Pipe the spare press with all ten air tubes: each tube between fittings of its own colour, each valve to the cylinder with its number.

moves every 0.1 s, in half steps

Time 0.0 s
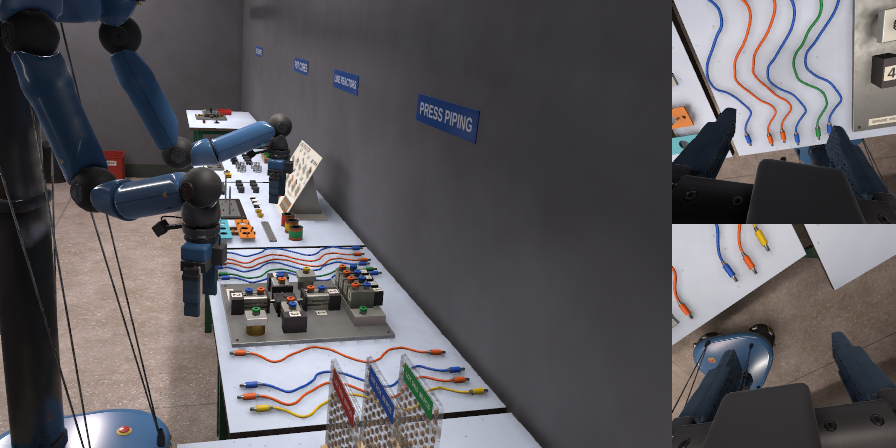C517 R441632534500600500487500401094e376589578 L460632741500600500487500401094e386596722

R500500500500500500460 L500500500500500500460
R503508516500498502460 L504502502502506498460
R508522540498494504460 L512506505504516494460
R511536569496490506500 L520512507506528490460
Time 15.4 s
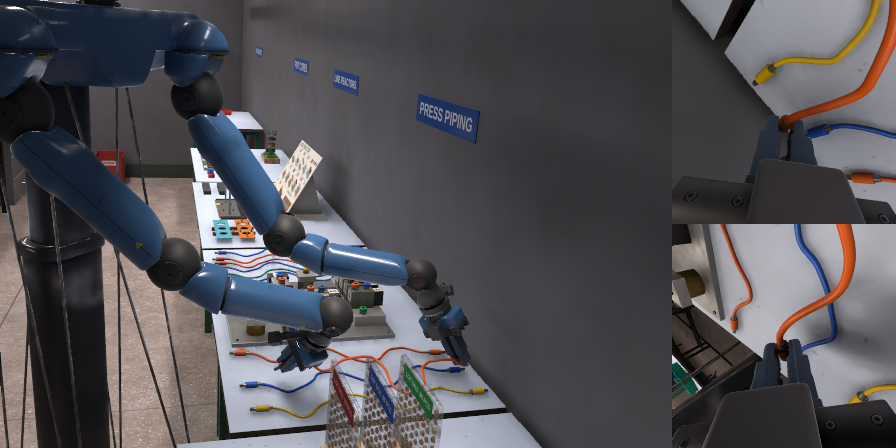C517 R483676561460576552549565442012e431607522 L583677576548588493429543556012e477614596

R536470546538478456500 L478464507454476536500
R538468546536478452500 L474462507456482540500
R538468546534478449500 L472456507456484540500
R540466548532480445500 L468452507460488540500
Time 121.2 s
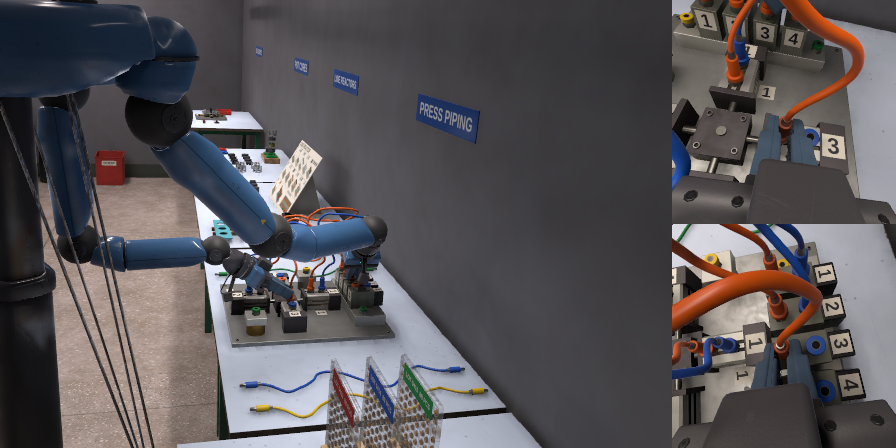C517 R520662661485577562597499525012e471607571 L479669639581554521525500403012e354631609

R500496500502500504500 L500496500498500502500
R500490500 L500492500500500500500
L500490500
hold
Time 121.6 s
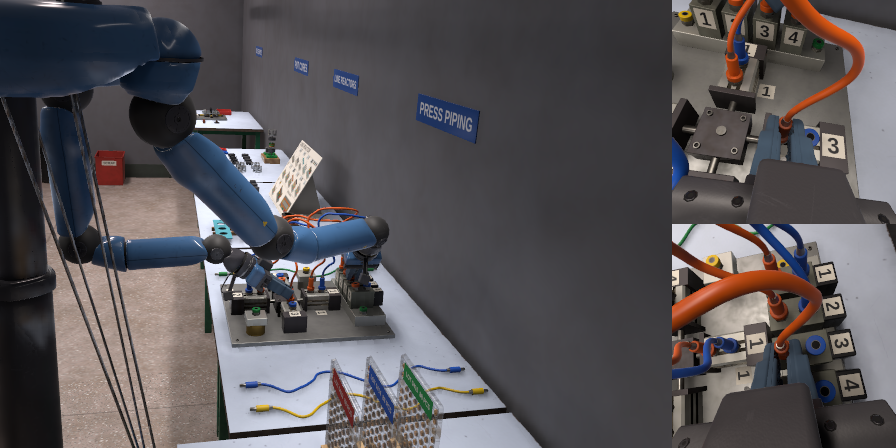C517 R520662661483577562597501525012e470607571 L479669639581556521525500403012e354631609

hold
R498496498500500500500 L498498498500500500500
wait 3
R498498498500500500500 L498498498500500500500
hold
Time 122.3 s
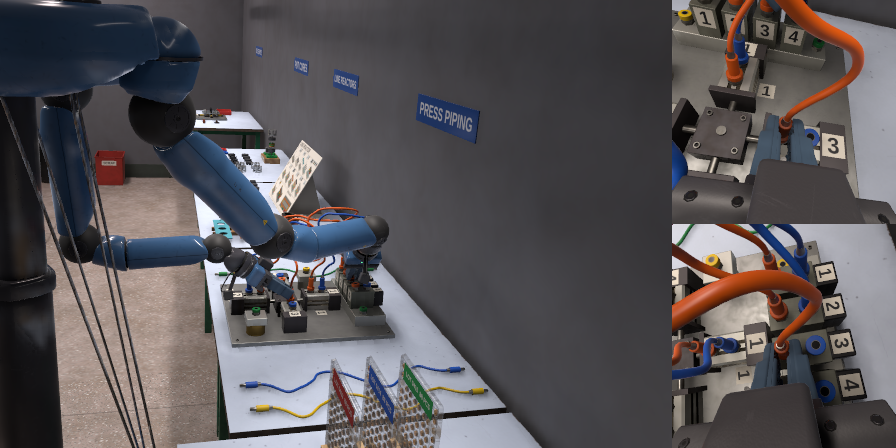C517 R520662661484577562597501525012e471607571 L479669639580556521525500403012e354631609

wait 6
R498498500500500500512 L498498500500500500512
hold
hold
hold
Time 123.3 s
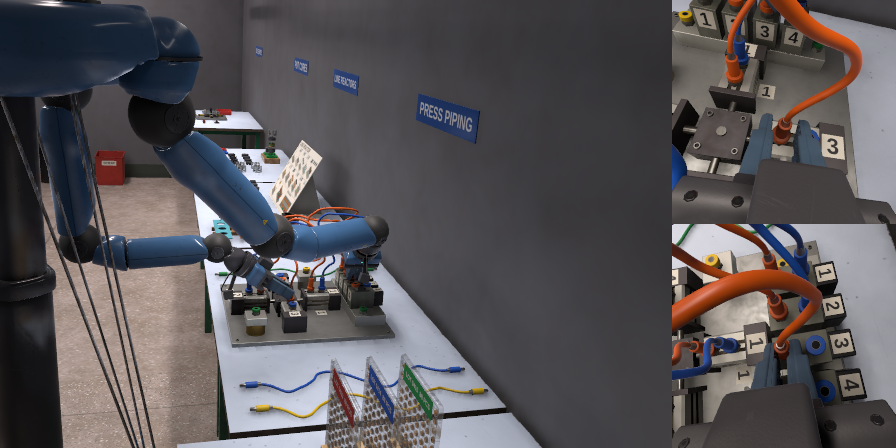C517 R520662661484577562597501525016e471607571 L479669639580556521525500403024e354631609

hold
hold
R500498496 L498498498
R505476482504500500500 L478482493500500496500
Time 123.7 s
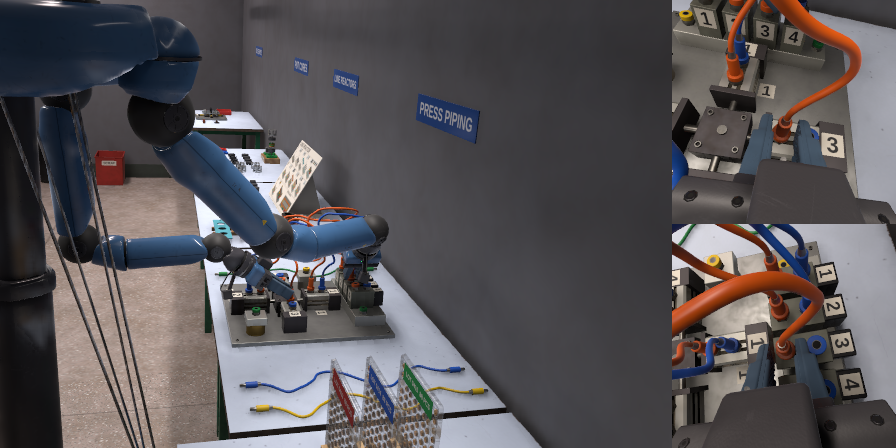C517 R520661660484577562597501525024e471607571 L478668639580556521525500403024e354631609

R510448462 L452462488
R512424444 L429442481
R515408435 L415430476
R517402431500500500500 L411426474
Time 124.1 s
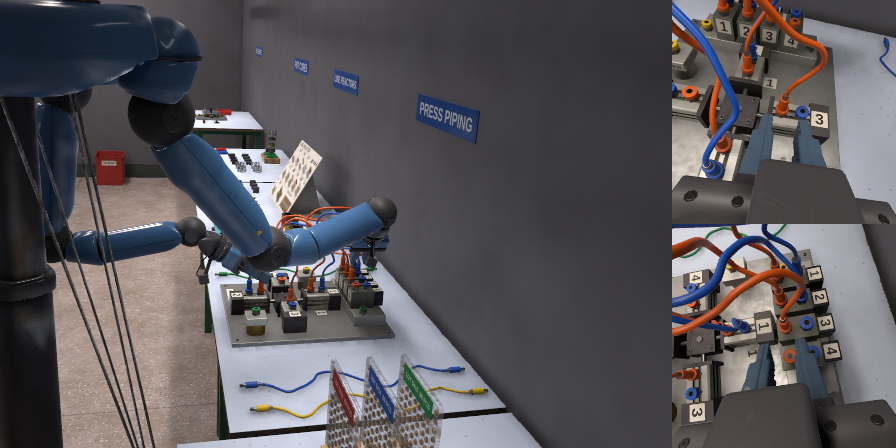C517 R523643648484576563597500524024e469612564 L462655635581555521525500403024e339630605

R521408433500500498500 L419430476498500500500
R532456451501494486500 L469464483478496511500
R547510472501486474500 L525504485455490522500
R557538480501482468500 L551516482445490530500
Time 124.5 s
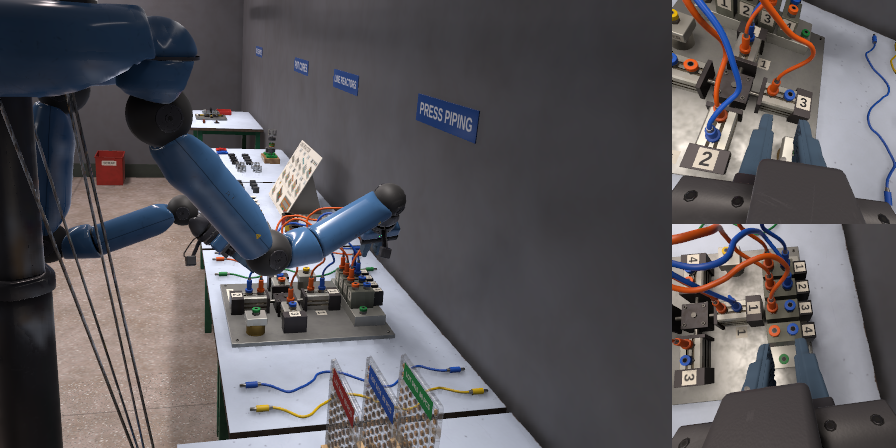C517 R531637638491577563594486531024e471612560 L458649630573567510530481407024e337630605

R559540481500482464500 L549510478446494534500
R555538478498484464500 L539500470450498536500
R553536474498484462500 L528494459454500540500
R553534470496482460500 L522494449462502542500
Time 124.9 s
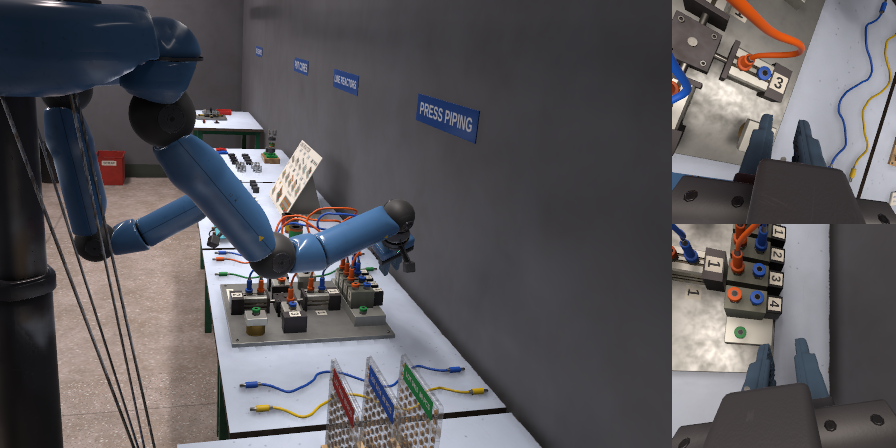C517 R544646632505579561582462543024e472612557 L466649623551585484541460418024e362630611

R555536470492480458500 L523500439468506545500
R561540469490476456500 L523518423474508547500
R564544465488474453500 L524536407480508547500
R561542467486474451500 L522552401488510546500
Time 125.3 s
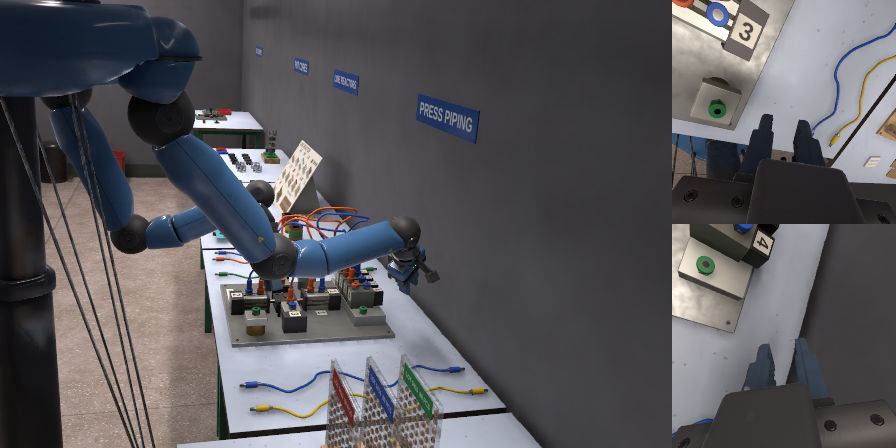C517 R557655625521580556555443561024e474612555 L471655605517593466551463423024e383625614

R557538468484474453500 L518562403494512542500
R553534470484474455500 L512564414496510540500
R549532474482474457500 L507560426500508540500
R545532478482476461500 L501550440502506540500
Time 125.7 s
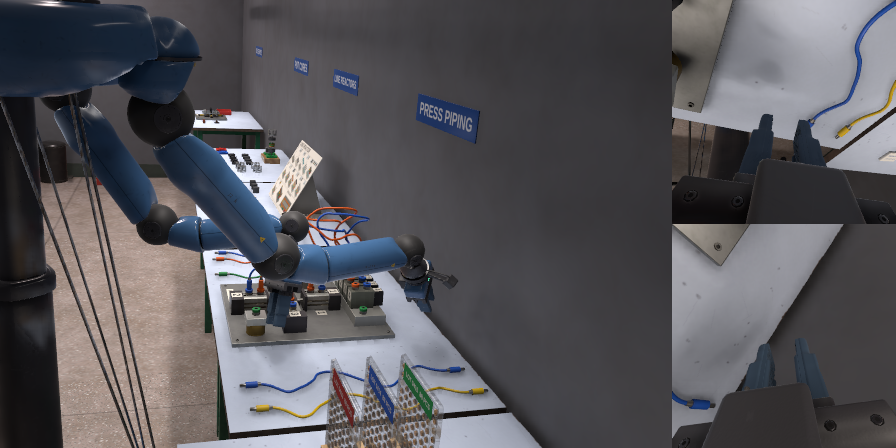C517 R569663619536578552521439577024e475612554 L474669586484593466555479419024e401616608

R541528482483478465500 L492534456502506538500
R537526482483480467500 L487522467502504536500
R531520483483482471500 L485510473503504534500
R525516485485484475500 L481500479503502530500
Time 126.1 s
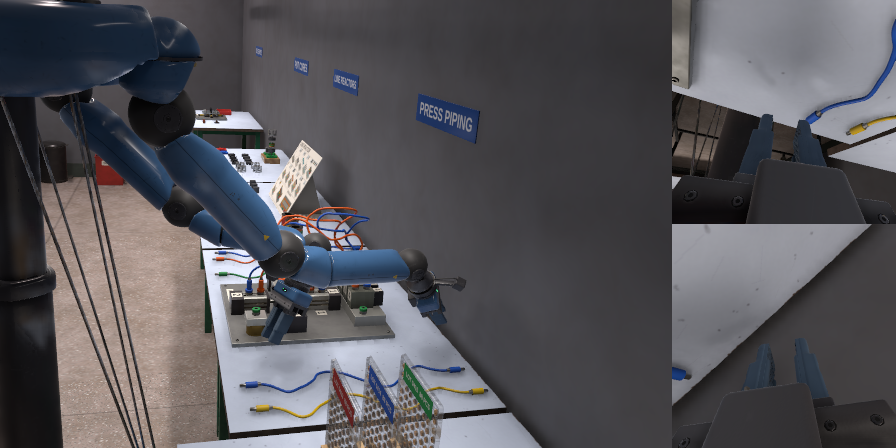C517 R576668615546575548495448585024e477610554 L471672579458585469555496417024e417603603

R516510491491488484500 L484496489501502520500
R506504496496496492500 L492498496
R500500500498500498500 L498498500500500500500
hold
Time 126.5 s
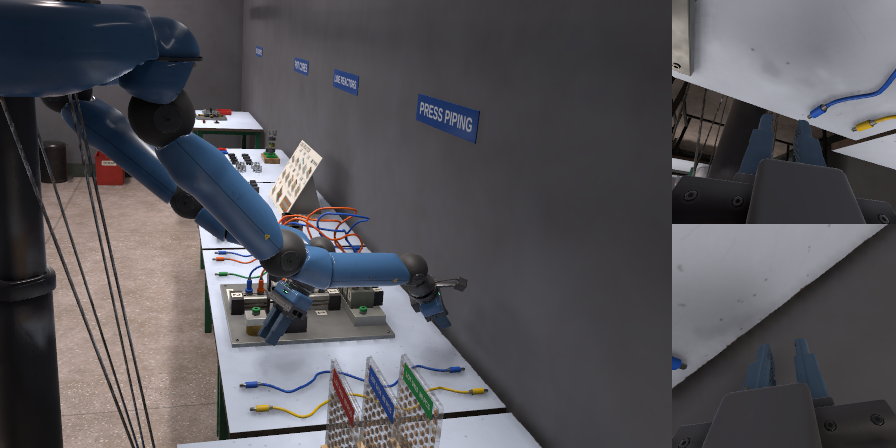C517 R578670614549574547489452587024e478610554 L469672578453583469555500417024e422597602

hold
hold
hold
hold
R502500498
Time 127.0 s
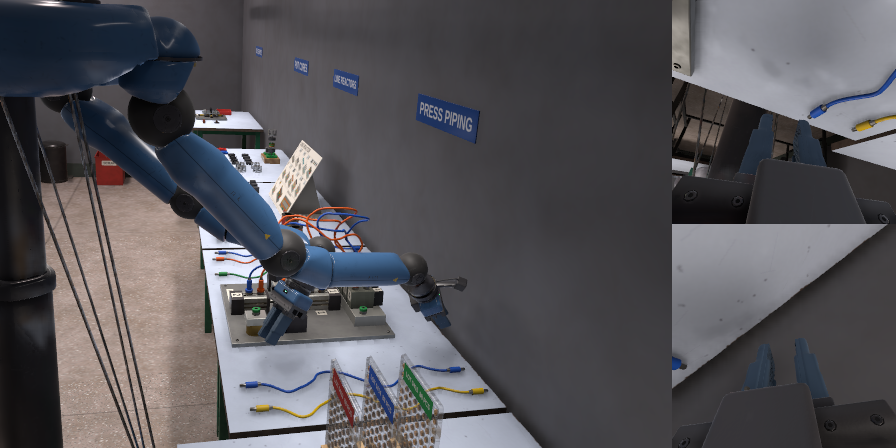C517 R578670614549574547489452587024e478610554 L469672578453583469555500417024e421597602

L500500500
hold
hold
B500500498
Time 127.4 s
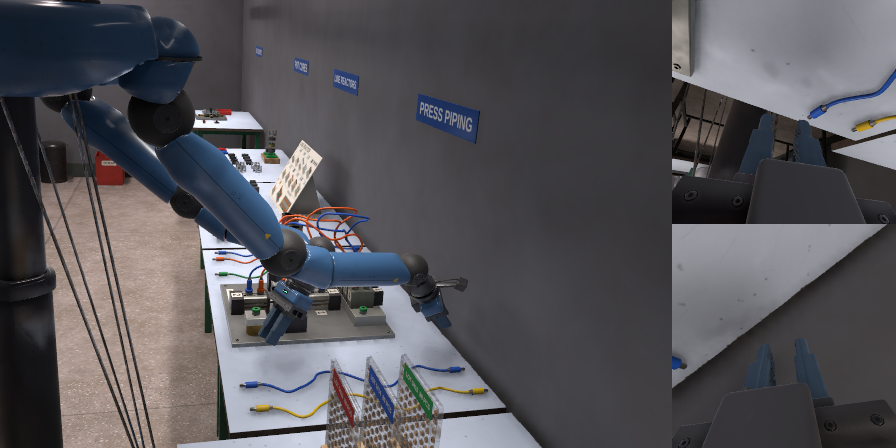C517 R578670614549574547489452587024e478609554 L469672578453583469555500417024e422597602

B502502489
B505506474
B508510457
B509512445
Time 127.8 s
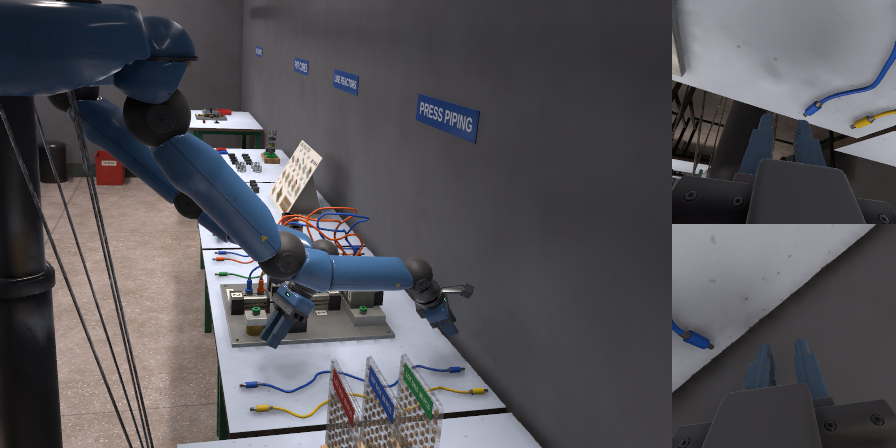C517 R582670601552574543496452587024e478609549 L471672574451583473549500413024e425597601

B511513438
B511513437
B510512442
B508510451
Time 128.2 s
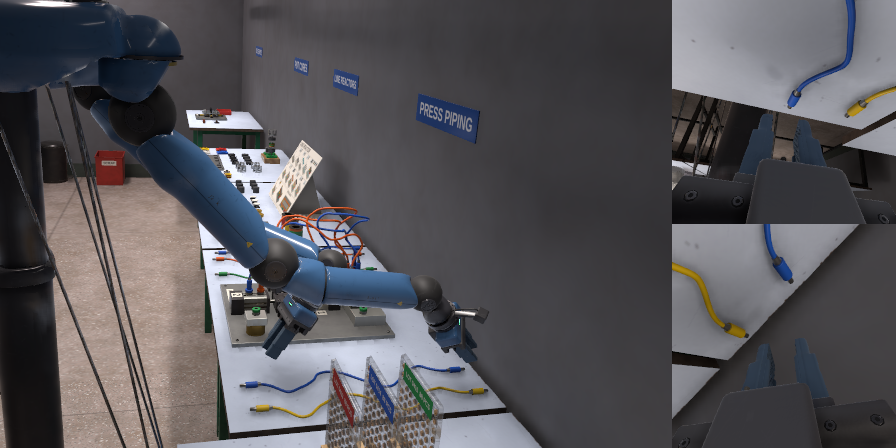C517 R587670568559574533512452587024e475609537 L472672562447583483531500405024e433597598

L498500500 B506507465
L498500500 B503504482
hold
hold
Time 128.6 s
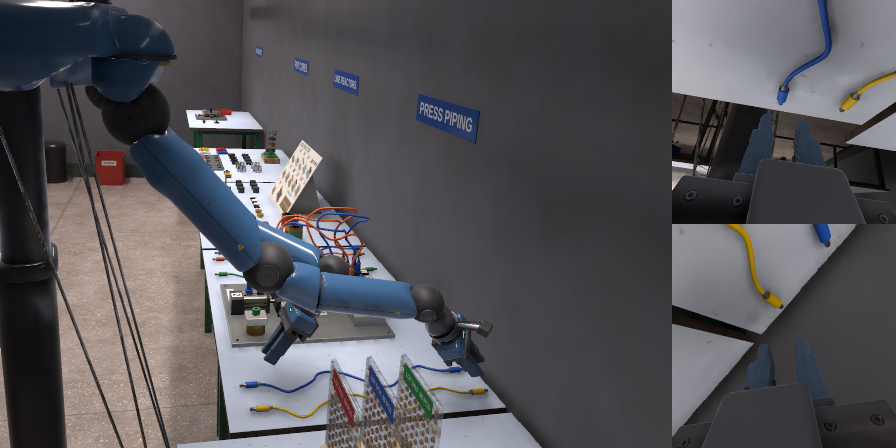C517 R587670556561574529518452586024e473609532 L472672558446583486525500403024e435597597

hold
hold
hold
hold
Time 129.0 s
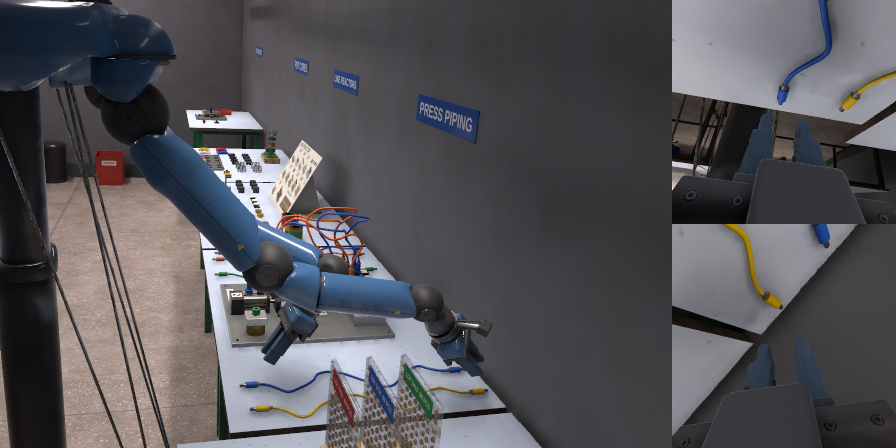C517 R587670556561574529518452586024e473609532 L472672558446583486525500403024e435597597

hold
R500504500 L500504500e500506500
R500518500e500520500 L500518500e500520500
R500534500e500534500 L500534500e500534500
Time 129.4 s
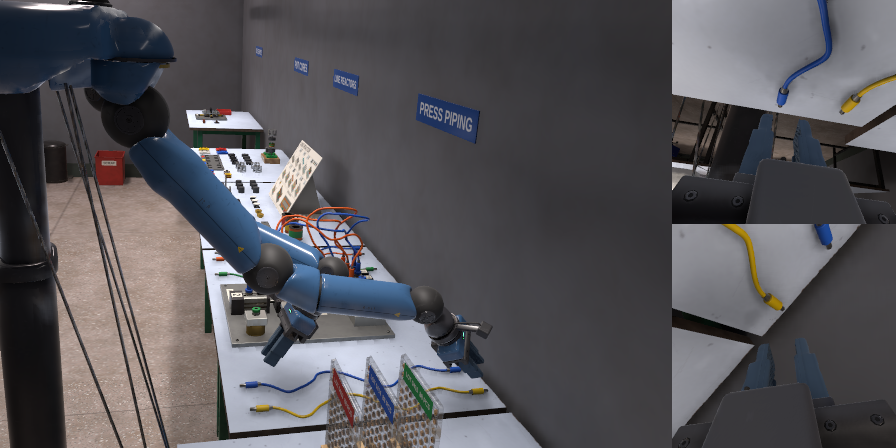C517 R587672556561574529518452586024e473611533 L472674558446583486525500403024e435599597

R500540500e498542500 L500540500e500542500
R500532500e498536500 L500532500e500536500
R500518500e500520500 L500518500e500520500
hold
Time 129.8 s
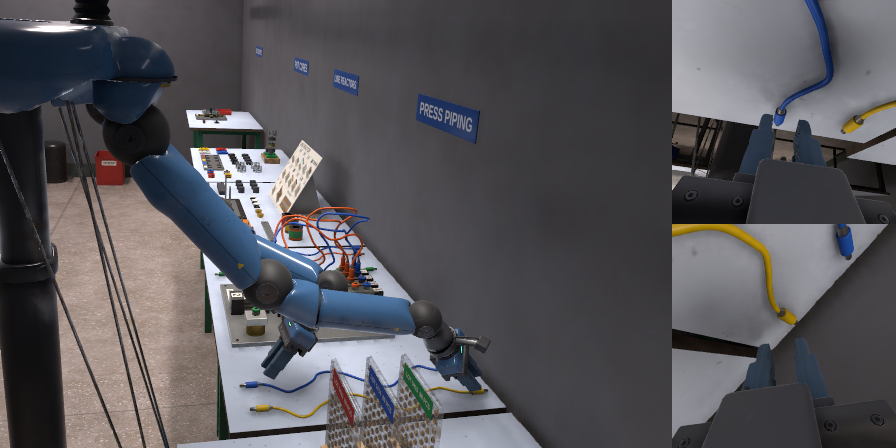C517 R587679557561574529518452586024e473618533 L472681558446583486525500403024e435606597

R498498500
hold
hold
L498502500
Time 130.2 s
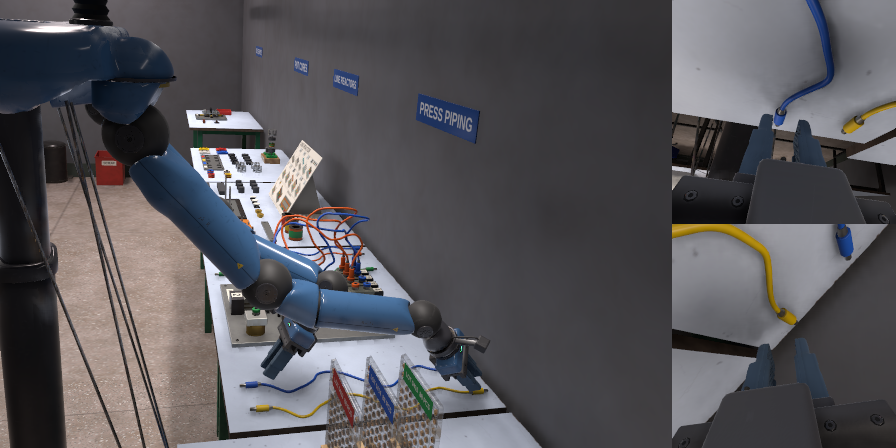C517 R587679557561574529518452586024e473618533 L472681558446583486525500403024e435606597

L488510497
L476518497
L468522497500502500500
L470522495
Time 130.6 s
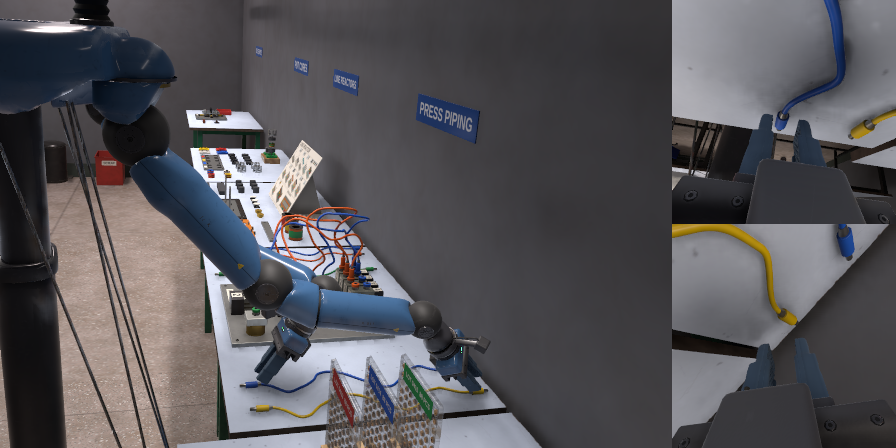C517 R587679557561574529518452586024e473618533 L468685558446583487524500403024e431611597

L478518497
L486514497
L492510498
L494506498
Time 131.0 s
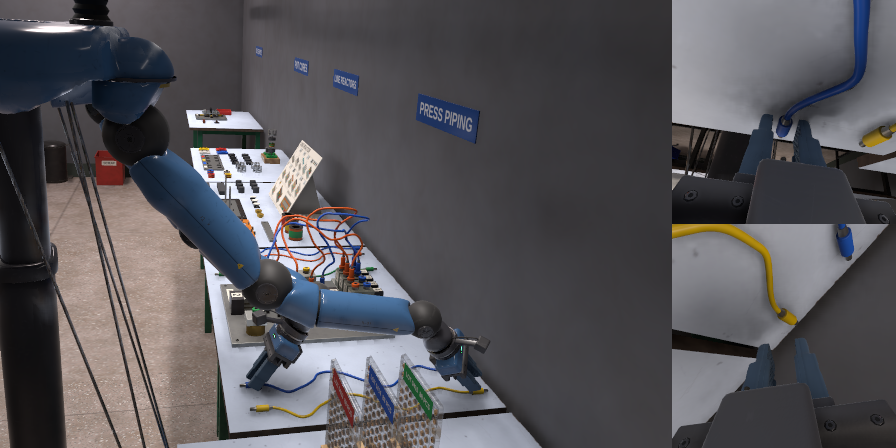C517 R587679556561574529518452586024e473618533 L464688557446583487524500403024e428614598

hold
hold
hold
L500500500500500500476
hold
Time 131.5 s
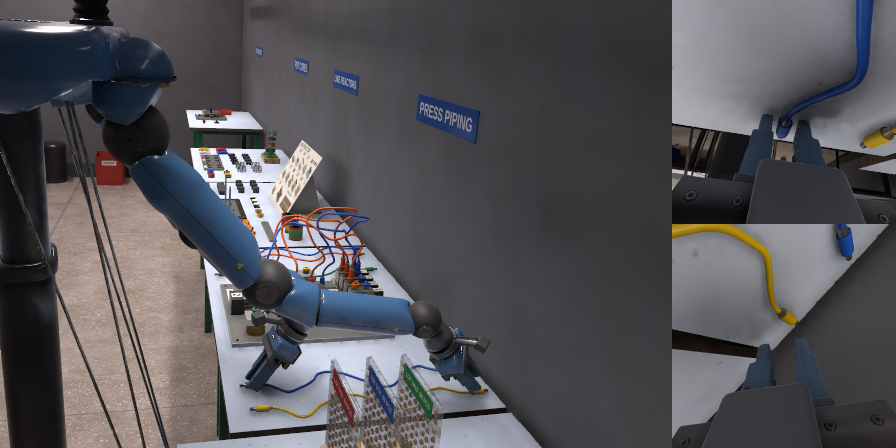C517 R587679556561574529518452586024e473618533 L464688557446583487524500403024e428614598

hold
hold
hold
hold
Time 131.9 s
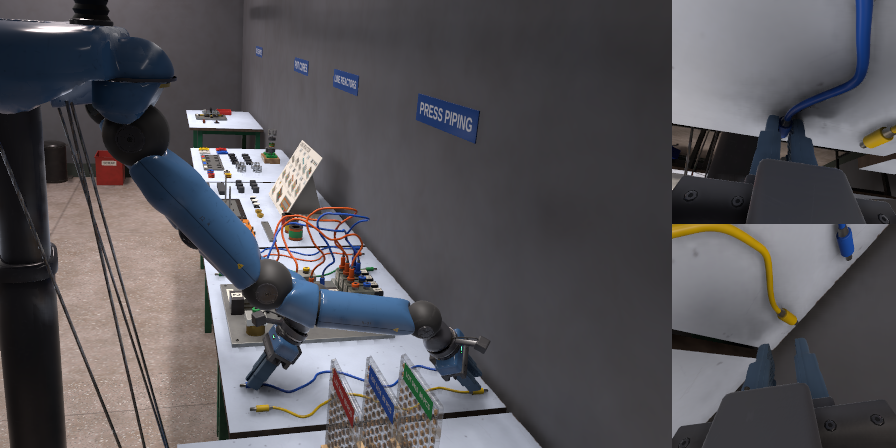C517 R587679556561574529518452586024e473618533 L464688557446583487524500403012e428614598

R500500502 L510492502
R498500504498498498500 L530478507498500500500
R493502530488492491500 L532474507484500497500
R485506573473482479500 L510486500462502494500
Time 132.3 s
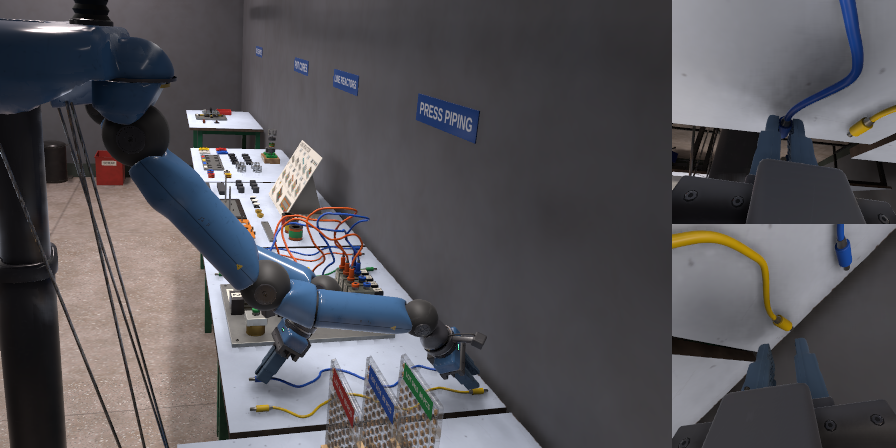C517 R586680561563573527512457589024e472619534 L469685558447582479524491403012e431611599

R476504603461472470500 L488496497448502490500
R471502609453464466500 L482496499445500486500
R474500591453464468500 L482496501455498486500
R481502561459468474500 L486498499468498489500
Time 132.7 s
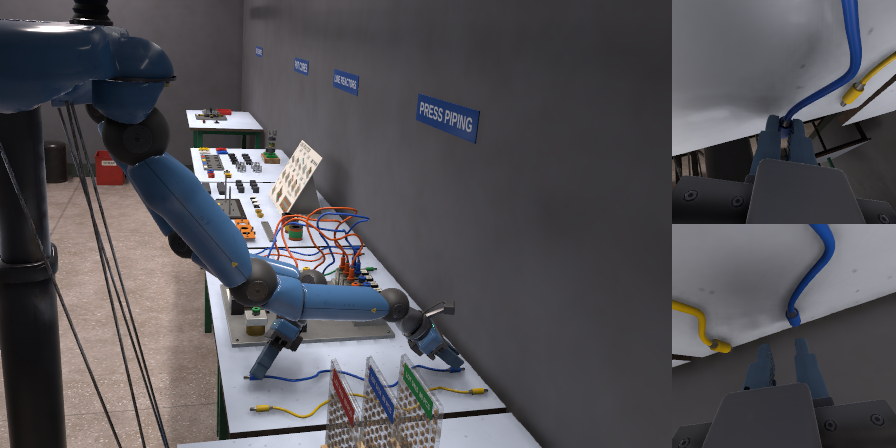C517 R581680583574564521481491598024e465623544 L466684558454574450521455413012e419624609

R491502532473478485500 L492500498482498493500
hold
R500500500498498500500 L500500498
hold
